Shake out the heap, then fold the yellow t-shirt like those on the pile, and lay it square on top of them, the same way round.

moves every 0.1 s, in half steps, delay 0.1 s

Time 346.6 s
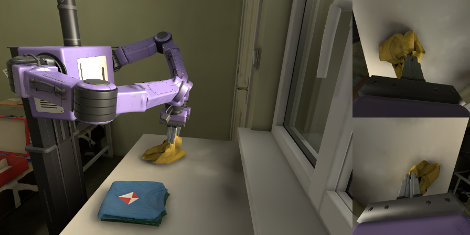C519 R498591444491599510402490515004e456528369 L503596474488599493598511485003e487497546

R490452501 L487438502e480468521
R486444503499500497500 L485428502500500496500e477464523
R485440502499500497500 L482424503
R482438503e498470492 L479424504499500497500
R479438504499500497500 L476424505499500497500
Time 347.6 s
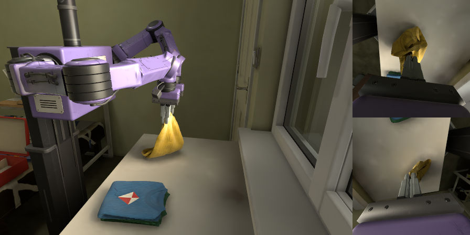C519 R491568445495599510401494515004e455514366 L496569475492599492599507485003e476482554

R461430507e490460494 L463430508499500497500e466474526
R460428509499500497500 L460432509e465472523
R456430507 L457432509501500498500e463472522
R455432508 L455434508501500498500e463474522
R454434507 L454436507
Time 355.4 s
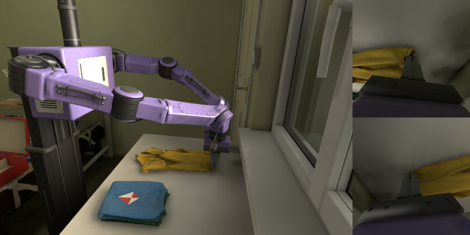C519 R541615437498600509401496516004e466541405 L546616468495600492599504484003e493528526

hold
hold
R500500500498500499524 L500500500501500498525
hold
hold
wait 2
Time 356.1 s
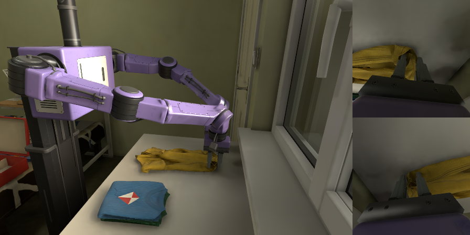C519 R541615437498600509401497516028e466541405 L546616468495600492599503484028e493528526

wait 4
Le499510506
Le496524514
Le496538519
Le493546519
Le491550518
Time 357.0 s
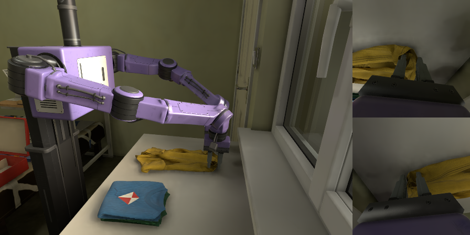C519 R541615437498600509401497516028e466541405 L546616468495600492599503484028e492532528

Le489550514
R500498500502500501512 L502498501500498500514e488546512
R503482499 L503484502
R504464500 L504466500
R505442499 L505442499
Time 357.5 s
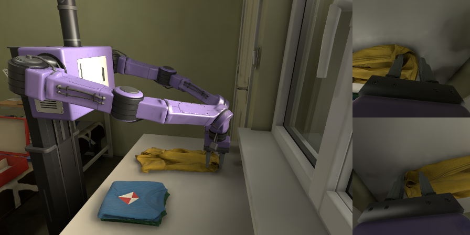C519 R541614437498600509401496516040e466540405 L546615468495600492599504485042e491539530

R504428498500502500500e501474470 L504426498500496500500
R494426487500510500500 L494422499503488499500
R482430475500520500500 L480426502505476499500
R464442455498526499500 L460434504505468499500
R448448439498530499500 L445440507508464498500e498462550
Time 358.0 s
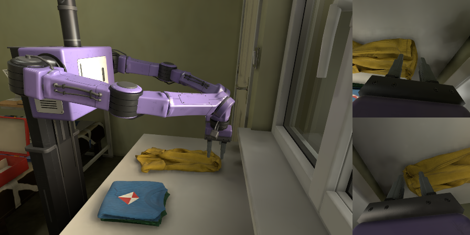C519 R541601435498600509402496522040e466534393 L545601468497600493600503493042e492531535

R431456424500530500500e458482368 L429448506508462498500
R422460416500530500500 L420456506508462498500
R420468415501530503500 L418466505508460498500
R424472417501530503500 L421476504508462498500
R430476423501530503500 L427484501511462497500
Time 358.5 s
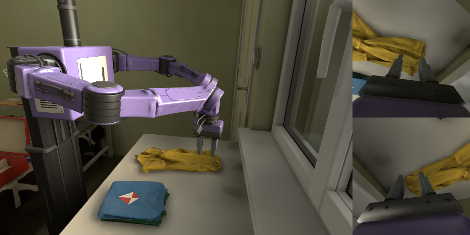C519 R529593422501600509408498539040e458531372 L533592469500600497599501516042e492525543

R435478429501530503500e441484423 L434492498515462495500
R438480435500530504500e441486432 L438496495517462491500
R442482437500530504500e441486439 L441496490520462491500
R444482438500530504500e441484444 L442496488520462491500
R443484440500530504500e439484447 L444496485520462491500
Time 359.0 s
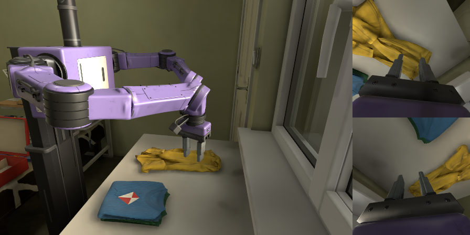C519 R515588407502600509419497559040e444526354 L519590468504600509590492543042e492517541

R444486441500528504500e438486451 L444498485520462491500
R445486444501528503500e441490458 L445498483518462490500
R447488445501528503500 L445498483518462490500
R447488448501528503500 L444498481518462490500e499472436
R449488449500528504500 L444498481520460491500e495472434
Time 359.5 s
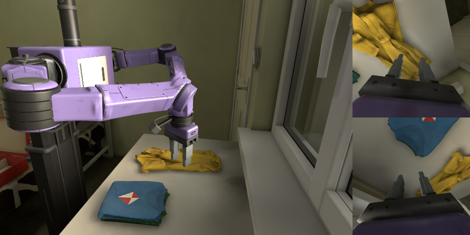C519 R505585395502600508433495574040e432524345 L508590465507597523575480563042e492510530

R452490452501528505500 L444498481521462489500e492470432
R452490455501528505500 L446498482520462486500e489470426
R456490457501528503500 L447500483521466485500
R456490460501528503500 L447504483522468483500
R458492461501526503500 L449512484525470482500
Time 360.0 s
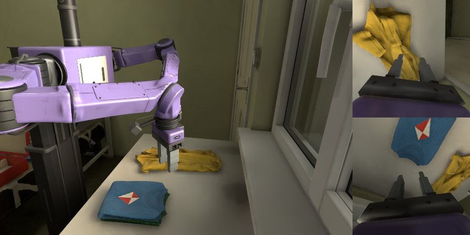C519 R495583386502600509448493585040e420522339 L497590461508592538554464576042e490504516

R460492462501526503500 L449520484526472480500
R460494462501526503500 L452530483527474479500e471510408
R462492466501526503500 L452538483525474478500e469526407
R461494467501524503500 L452546483525474478500e465536407
R464494471501524503500 L450550482525474478500e459542405
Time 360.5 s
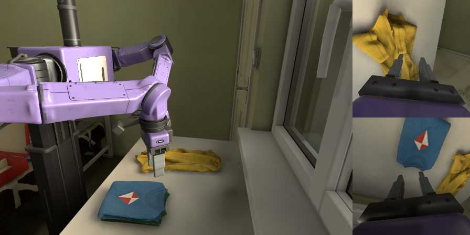C519 R487581378502600509465492593040e410522336 L487595458511582555533444576042e484506497

R465496472498524503500 L450552482527474479500e459560413
R471496478499522502500 L456548483523478481500e467568434
R478496482499518502500 L466540487519482484500e474562454
R486498489 L479526492e484544472
Le492524486
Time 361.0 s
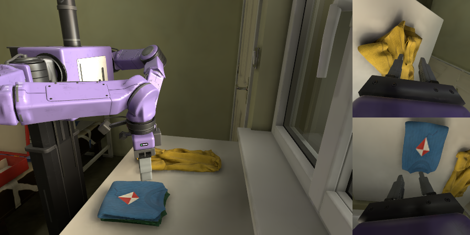C519 R481581373502600509479492597040e403521335 L478604455511571570513429569042e478517484

L496506500501498498500
hold
L500500500
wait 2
L501502505
L502506513e510510511
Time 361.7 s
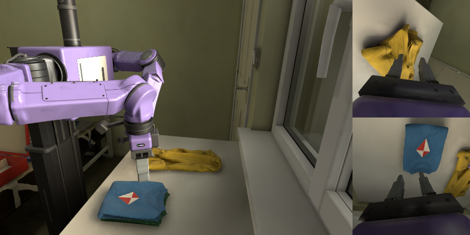C519 R481581373502600508480492598040e403521335 L478605454511569571511428569042e478518483

L504512521e520520526
L504516528e522522529
L504520533e522516529
L506522534e516514524
L505526531e512512519
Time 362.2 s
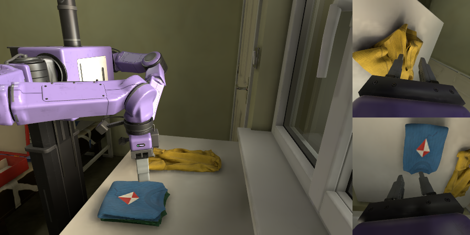C519 R481581373502600508480492598040e403521335 L478608459511570571511428569042e481521488

L505528531e512516519
L503526525
L504522521
L502514513
hold
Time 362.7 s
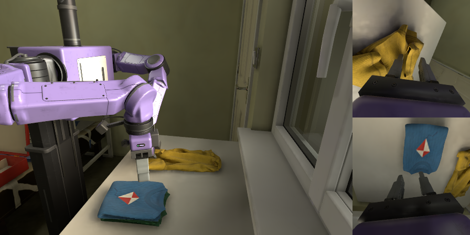C519 R481581373502600508480492598040e403521335 L479613464511569571511428569042e483524491

hold
hold
hold
L500500500500500500460
L500500500500500500460
L500500500500500500462
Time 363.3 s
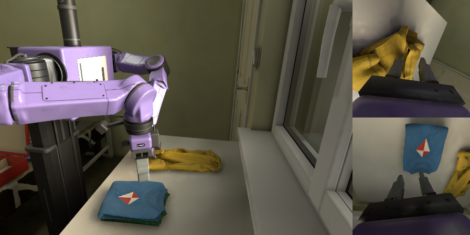C519 R481581373502600508480492598040e403521335 L479613465511570571511428569022e483524491

hold
hold
hold
L501492505496500500500
L502482508490500501500
L505470515483500501500
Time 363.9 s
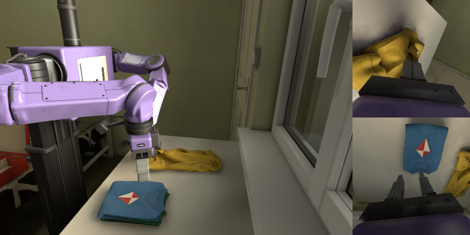C519 R481581373502600508480492598040e403521335 L479612465511571570511429570006e484523493

L504462521476500505500e534462572
L508458526474500505500e535460586
L508460530471500506500e533464597
L508462533469500505500e530470606
L509464536466500506500
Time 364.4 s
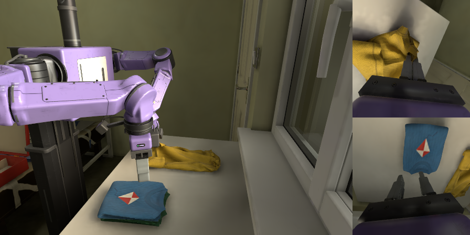C519 R481581373502600509480492598040e403522335 L481605470509583556513444582006e490515509

L510470538466500506500
L510474541466500506500
L510478538472498504500
L508484533477498503500
L506490522486500503500e497504559
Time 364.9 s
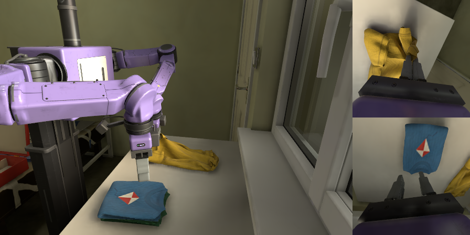C519 R481581373502600508480492598040e403521335 L483600477506593537514463592006e493512532

Le498506534
hold
hold
hold
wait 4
L501500505493500500500
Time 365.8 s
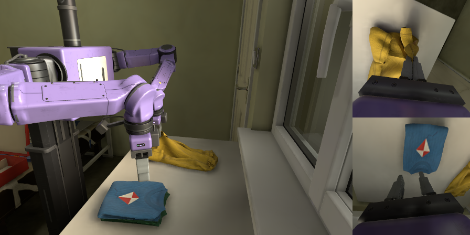C519 R481581373502600508480492598040e403522335 L483599479505594534515466593006e492513536

L502500513486500501500
L505502524475500503500
L505502531466500506500
L507504535461500507500e464536627
L508504533459500506500e452540635
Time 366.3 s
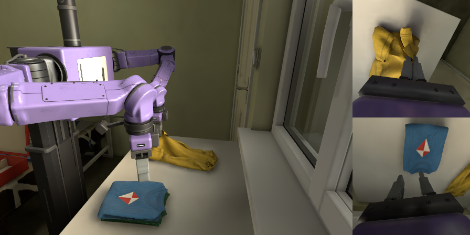C519 R481581373502600509480492598040e403521335 L484600483503598518515482597006e489516551

L508506530457498505500
L507508527457498505500
L507512523456500507500
L507516520459500506500
L504516516464500506500
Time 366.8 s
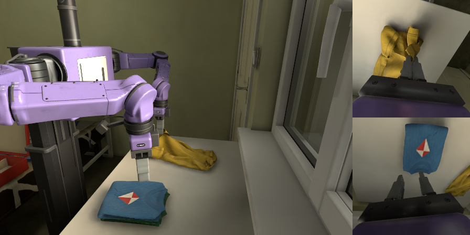C519 R481581373502600508480492598040e403521335 L485602488498599489515511598006e477524574

L504514512472500504500
L503510507482500503500
R500500500
hold
L500500500
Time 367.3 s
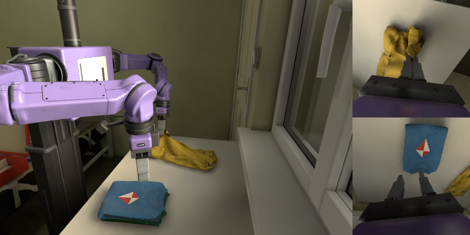C519 R481581373502600508480492598040e403521335 L486604490496597476515524596006e470526581

hold
hold
L500500500500500500528
L500500500
hold
hold
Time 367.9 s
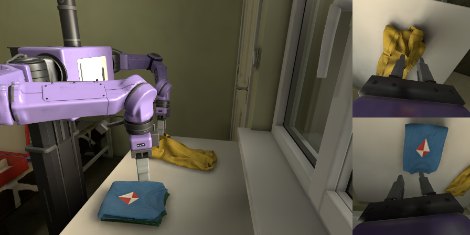C519 R481581373502600508480492598040e403521335 L486604490496597476515524596034e470526581

hold
hold
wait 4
R509502512500494500485 L508498498499508497497
R520506528500488500500 L517496494500516496497
R537510550501478498500 L533494492501526494500
